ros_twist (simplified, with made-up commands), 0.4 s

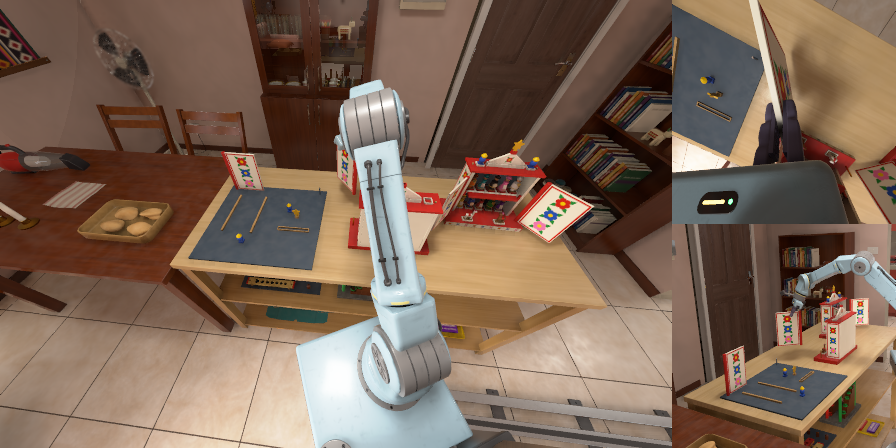R 707 -134 264, 45 9 -89, 22 -98 1, 5. Base. Head -19 49. Camera 14 159 710, 62 -21 -76, -32 -95 0

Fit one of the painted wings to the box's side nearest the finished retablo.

twist: {linear: {x: -0.128, y: -0.136, z: 0.015}, angular: {x: 0.01, y: -0.01, z: -0.70}}
gripper: {position: 0.000}
cmd_vel: {linear: {x: 0.000, y: 0.000}, angular: {z: 0.000}}
head: {pan: 0.00, tilt: 0.00}
